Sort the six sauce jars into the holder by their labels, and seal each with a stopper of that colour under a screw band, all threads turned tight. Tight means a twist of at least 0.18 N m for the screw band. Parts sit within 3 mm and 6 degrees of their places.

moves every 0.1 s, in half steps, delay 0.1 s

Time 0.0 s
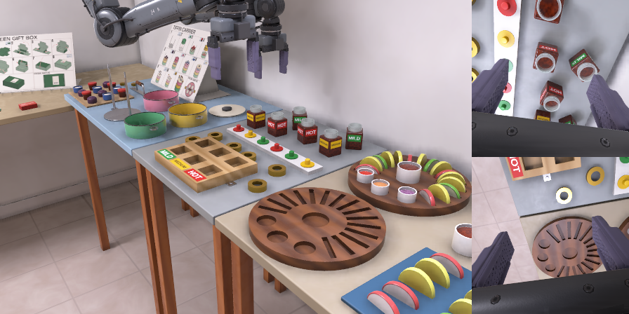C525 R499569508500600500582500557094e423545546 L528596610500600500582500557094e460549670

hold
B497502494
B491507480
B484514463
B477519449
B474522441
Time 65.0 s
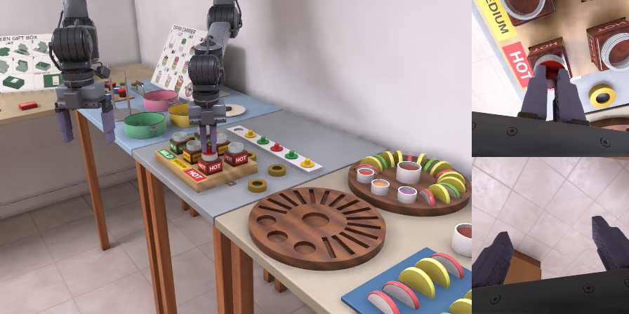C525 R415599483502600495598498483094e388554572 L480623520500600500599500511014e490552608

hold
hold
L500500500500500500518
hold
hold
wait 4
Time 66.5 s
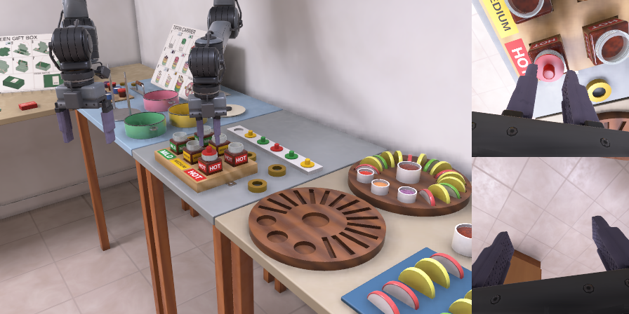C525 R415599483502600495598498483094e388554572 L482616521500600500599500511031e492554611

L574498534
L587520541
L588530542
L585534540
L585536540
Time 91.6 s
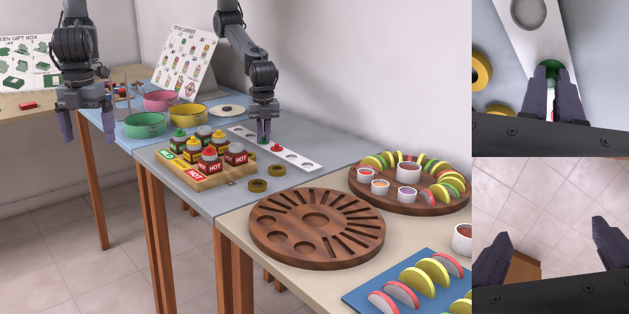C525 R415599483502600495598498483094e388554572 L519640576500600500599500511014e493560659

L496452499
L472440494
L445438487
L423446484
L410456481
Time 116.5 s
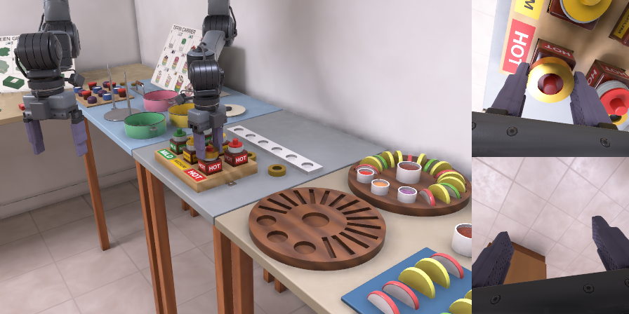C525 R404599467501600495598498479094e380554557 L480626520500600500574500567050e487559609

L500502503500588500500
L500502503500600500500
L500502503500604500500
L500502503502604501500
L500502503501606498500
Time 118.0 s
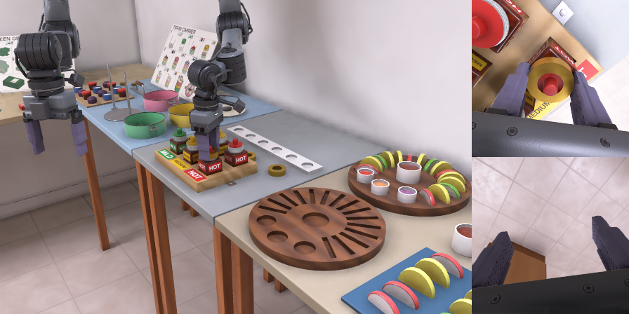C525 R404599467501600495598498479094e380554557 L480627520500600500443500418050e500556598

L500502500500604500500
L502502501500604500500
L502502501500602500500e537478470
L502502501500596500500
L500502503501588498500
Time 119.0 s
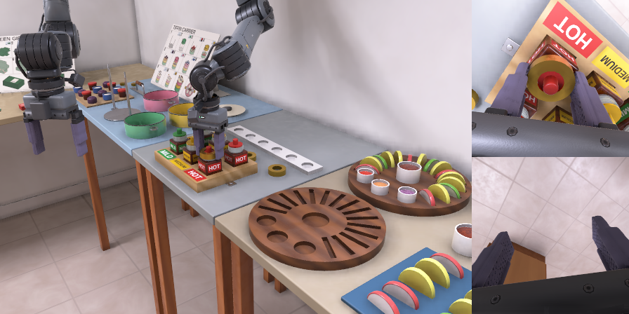C525 R404599467501600495598498479094e380554557 L481627520500600500413500550050e514547586

L498500499500502500516
hold
hold
hold
hold
hold
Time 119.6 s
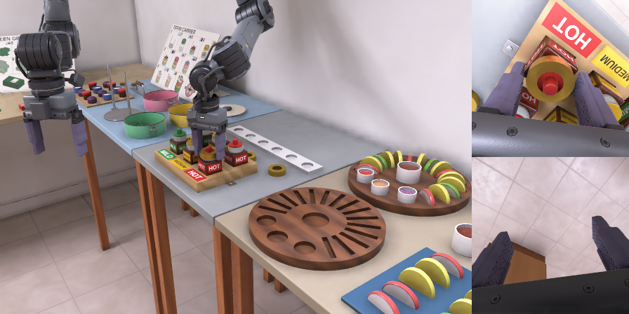C525 R404599467501600495598498479094e380554557 L480627520500600500414500550066e514547586

L501496498500496500500
L501480498500474500500e489508509
L498462499499454502500e486506505
L495464504499452502500e527478480
L499470509501458498500e561452457
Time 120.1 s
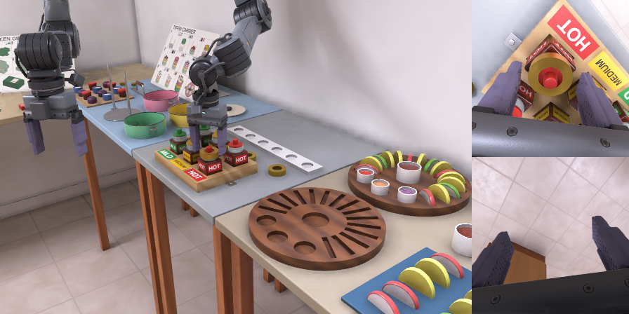C525 R404599467501600495598498479094e380554557 L480622520499600500404499529066e515546585

L502476514501460498500e559448459
L500478517503460500500e544454470
L496478526502452501500e537462480
L487482545500430500500e539472494
L483488564502412501500e536480504
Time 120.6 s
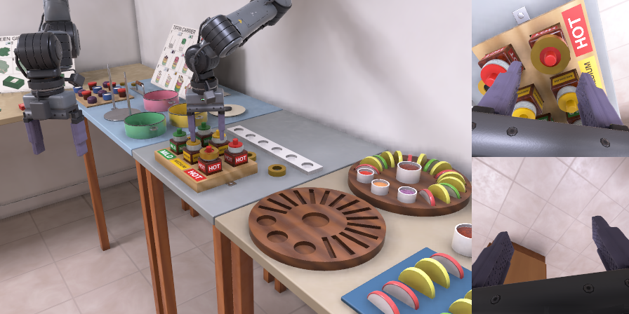C525 R404599467501600495598497479094e380554557 L479615525500600499401500485066e529534578

L481492573502404501500e529488511
L480498575501400498500e523496516
L478502578500398500500e517502517
L477502580502396501500e516504519
L481502577502396501500e511504515
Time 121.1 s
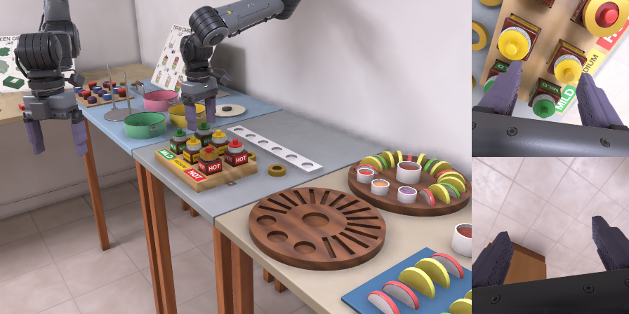C525 R404599467501600495598498479094e380554557 L473614546500600500454500411066e535533583

L479502574500398500500e512490501
L478502575500398500500e512476484
L479500574502398501500e507470473
L479506576502396501500e500474470
L479514576502396501500e491498491
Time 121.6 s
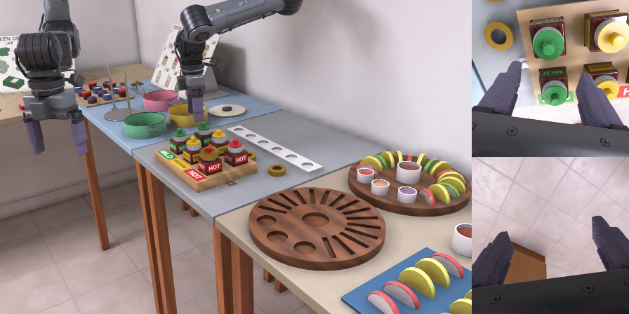C525 R404599467501600495598498479094e380554557 L467614567500600500548500412066e537528579

L480528572502394501500
L483544564503394500500
L488560548501394498500
L492570531500396500500e496542564
L496564519500412500500e500530554
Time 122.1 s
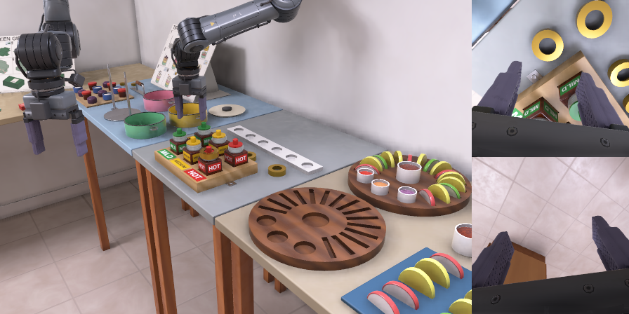C525 R404599467501600495598498479094e380554557 L462626584500600501600500495066e535540592

L500552507500432500500e498526550
L500532500497458500500e500518537
Le503506517
hold
hold
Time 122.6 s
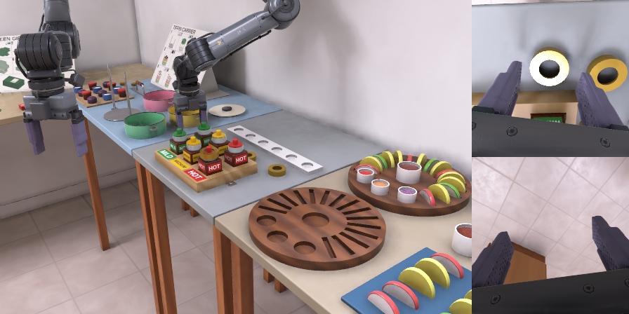C525 R404599467501600495598497479094e380554557 L462636586500600500593500538066e535543600

hold
L499500502e496510522
Le495520548
Le492522559
L501500498e490522562
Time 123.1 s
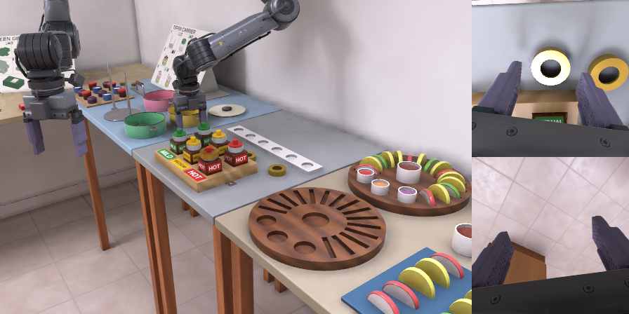C525 R404599467501600495598498479094e380554557 L462636586500600500593500537066e534547609

L500500497500500500500e486520559
Le485518558
Le483516557
Le482514556
Le482510551
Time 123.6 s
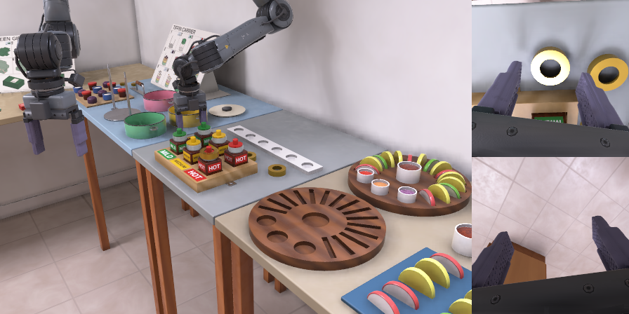C525 R404599467502600495598497479094e380554557 L462636586500600500593500537066e529552625

L500500500
hold
hold
hold
L499512502
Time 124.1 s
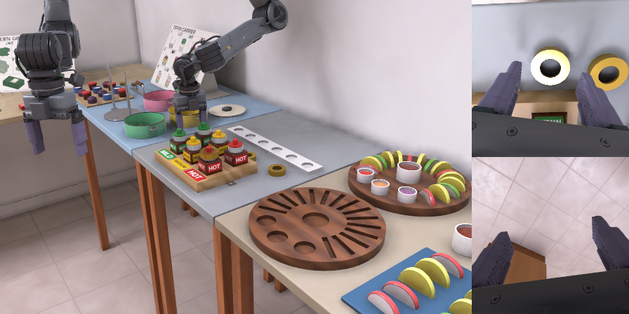C525 R404599467501600495598497479094e380554557 L462636586500600500593500537066e528552628

L502526501
L502530501
L500528500
L498524499
L500520500500500500472
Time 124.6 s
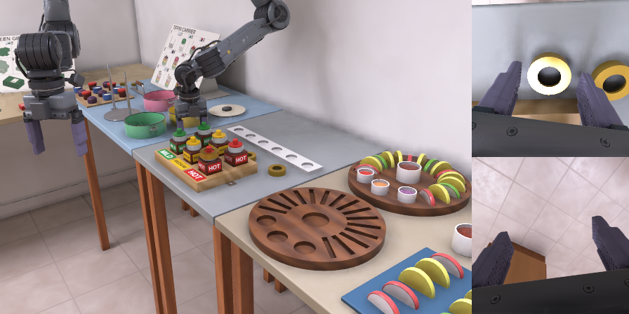C525 R404599467501600495598498479094e380554557 L462643586500600500593500537066e529552625

hold
L500502500
hold
hold
hold
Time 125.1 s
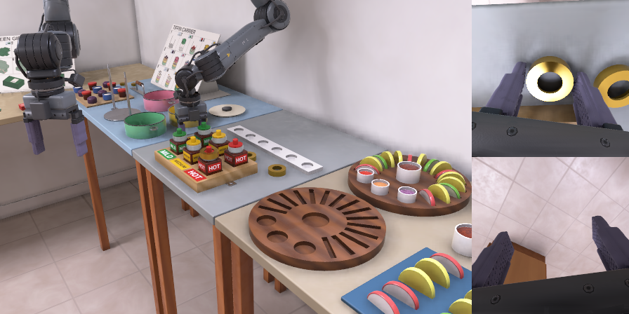C525 R404599467501600495598498479094e380554557 L462644586500600500593500537050e529552624

L499496502500498500490
L499478502500498500490
L498456499500494500500
L497444488500462500500
L493442475500428500500e432526569
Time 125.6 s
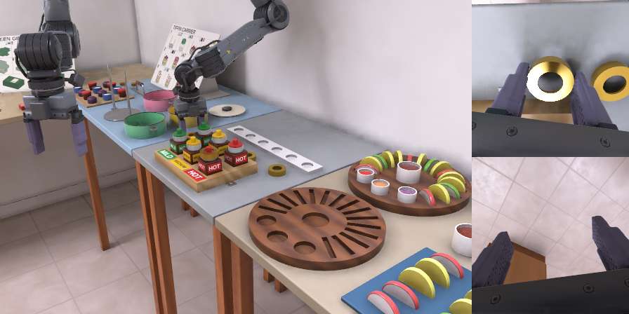C525 R404599467502600495598497479094e380554557 L462638585500600500590500543050e526553631

L492446467500410500500
L493450458501402498500
L493456458501400498500
L491458454500400497500e419504537
L493458448500400497500e455500514
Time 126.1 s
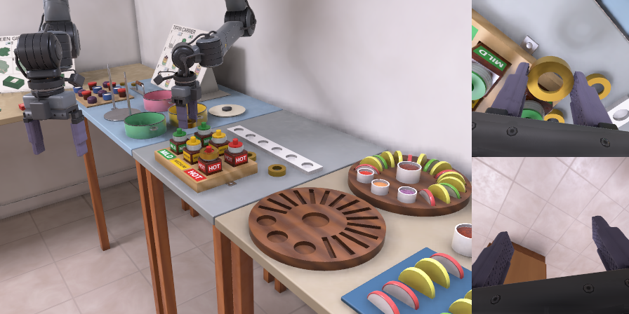C525 R403599467501600495598498479094e380554557 L460624575499600501523500597050e497558649

L490458449498400499500e484502495
L490460446498400499500e507506473
L491466444498400499500e517510456
L489480447498408499500e520510443
L490494453500416500500e517508439
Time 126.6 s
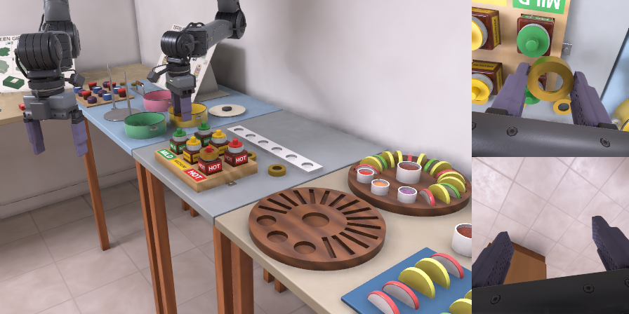C525 R404599467501600495598498479094e380554557 L458614561500600500434500575050e496560641

L494512468500430500500e511504454
L497524483498446499500e506502472
L499518494498470499500e502502487
L501504498500490500500e501500496
L500500500
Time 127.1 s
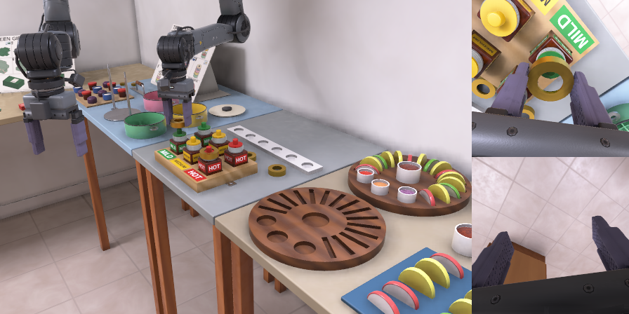C525 R404599467501600495598498479094e380554557 L456617555500600500406500534050e498561634

hold
L500502500
L500514500
L497528500
L496532502
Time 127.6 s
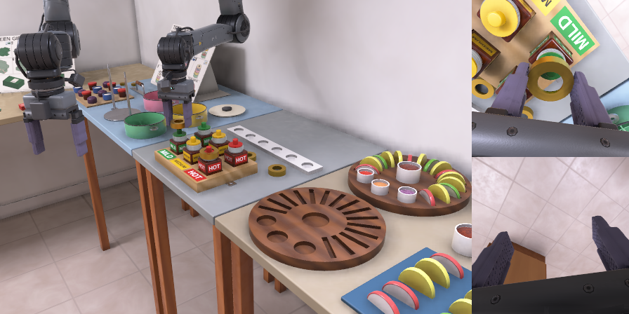C525 R404599467501600495598497479094e380554557 L456619555500600501406500534050e496561634

L499526502
L500522500
L500518500500506500500e488502496
L500510500500536500500e494502495
L499506502500568500500e500500503
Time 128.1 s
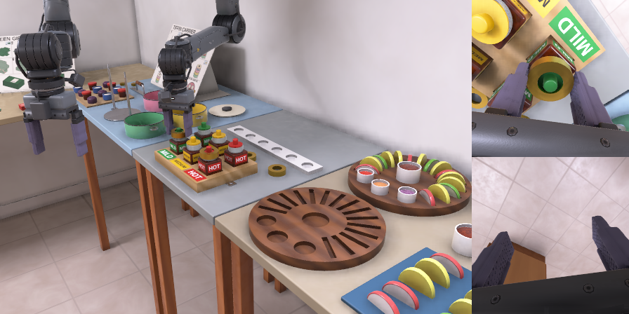C525 R404599467501600495598497479094e380554557 L456625555500600500408500539050e494561634

L499506502500590500500
L499506502500602500500
L499506502500608500500
L499506502500608500500
L499506502499608502500
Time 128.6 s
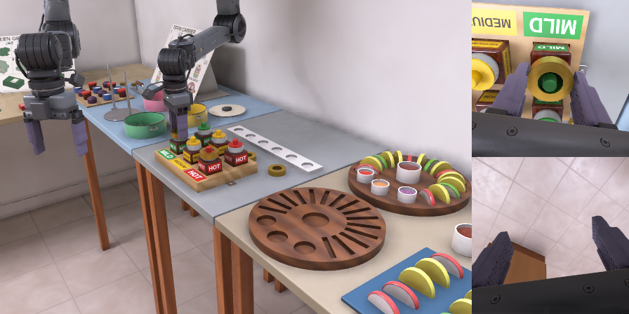C525 R404599467502600495598497479094e380554557 L456625555500600500474500596050e495561636

L499506502499610502500
L499506502500610500500
L499506502500608500500
L499506502500608500500
L499504502500608500500
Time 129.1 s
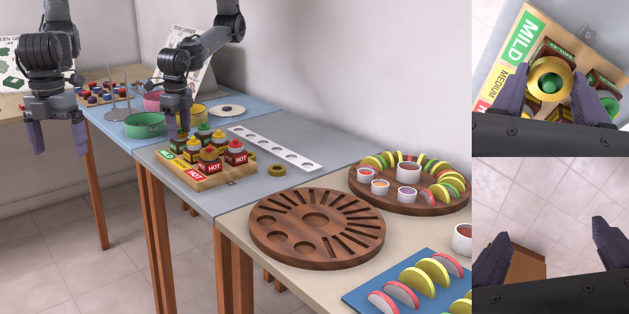C525 R404599467501600495598497479094e380554557 L456625555500600500569500573050e494561636

L499504502502610501500
L499504502500610500500
L499504502500608500500
L500504503500608500500
L500504503500610500500e495502469
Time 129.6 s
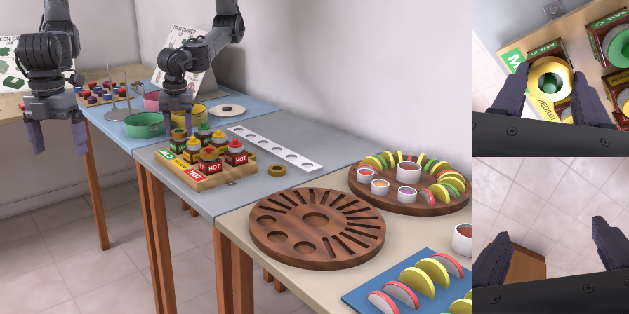C525 R404599467501600495598498479094e380554557 L456625555500600500598500478050e493561633

L500504503501608498500
L499504502501608498500
L502504501500608500500
L502504501500608500500e505498486
L502504501500608500500e504498501
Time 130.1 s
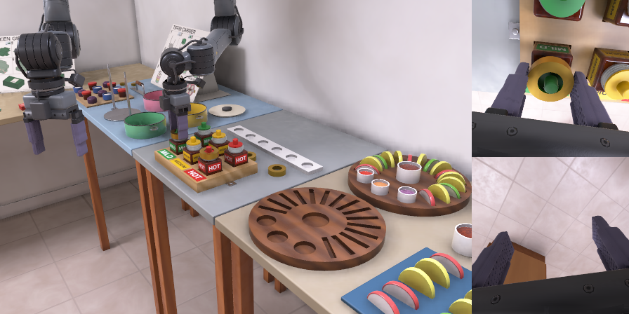C525 R404599467501600495598498479094e380554557 L456625555500600500531500405050e492561626

L502504501500610500500e506500502
L502504501500610500500e504500501
L502504501500608500500e508500496
L502504501500608500500e508500496
L502504501500610500500e507500497
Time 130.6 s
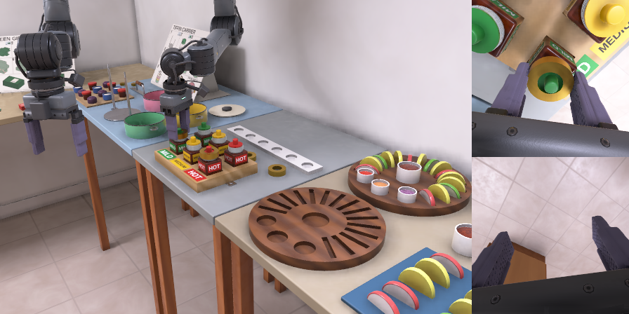C525 R404599467501600495598498479094e380554557 L456626555500600500435500424050e492561626

L502504501500608500500e507500500
L502504501500608500500e506500502
L502504501500610500500e508500499
L502504501500608500500e508500496
L502502501500606500500e507500497
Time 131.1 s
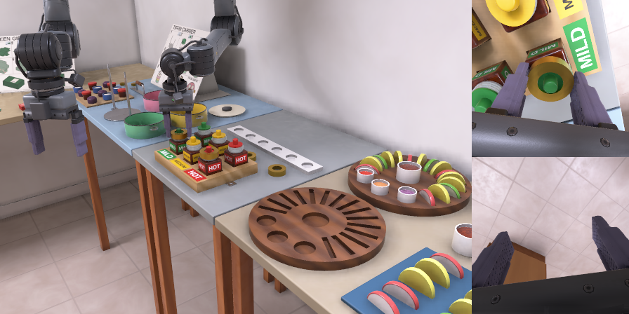C525 R404599467501600495598498479094e380554557 L456626555500600500402500518050e492561625

L502502501500598500500e506500499
L502502501500582500511
L502502501500548500500
hold
hold
